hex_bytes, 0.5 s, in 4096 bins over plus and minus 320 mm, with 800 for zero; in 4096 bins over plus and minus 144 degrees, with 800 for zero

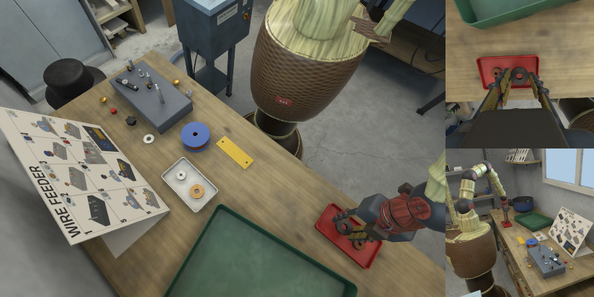R 356 614 64, 0 100 0, -73 0 68, 43. Camera 1438, 2 90 44, 100 -2 0

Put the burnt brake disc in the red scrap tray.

7FC8028A7800800800B52
